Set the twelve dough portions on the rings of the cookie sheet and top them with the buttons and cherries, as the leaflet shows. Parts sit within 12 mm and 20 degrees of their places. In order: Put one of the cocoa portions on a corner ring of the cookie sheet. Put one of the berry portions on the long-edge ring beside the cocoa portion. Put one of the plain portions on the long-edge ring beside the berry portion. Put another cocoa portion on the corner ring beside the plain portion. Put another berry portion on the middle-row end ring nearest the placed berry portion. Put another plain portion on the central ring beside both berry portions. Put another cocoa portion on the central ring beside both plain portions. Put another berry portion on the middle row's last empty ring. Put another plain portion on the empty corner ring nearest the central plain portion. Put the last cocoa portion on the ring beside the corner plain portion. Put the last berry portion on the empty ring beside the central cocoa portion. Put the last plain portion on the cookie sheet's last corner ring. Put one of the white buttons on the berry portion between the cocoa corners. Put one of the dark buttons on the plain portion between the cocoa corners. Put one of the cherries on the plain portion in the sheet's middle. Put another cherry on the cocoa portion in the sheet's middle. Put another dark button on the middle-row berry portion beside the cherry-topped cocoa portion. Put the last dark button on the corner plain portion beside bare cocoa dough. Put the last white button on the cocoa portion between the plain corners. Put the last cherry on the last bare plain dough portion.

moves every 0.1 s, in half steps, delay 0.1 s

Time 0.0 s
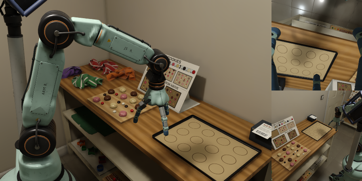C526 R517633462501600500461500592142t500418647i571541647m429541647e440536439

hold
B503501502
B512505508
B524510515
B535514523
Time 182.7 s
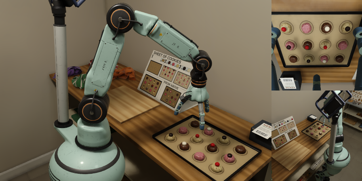C526 R561643485500600501485499599142t500418646i571541647m429541646e485538487

done
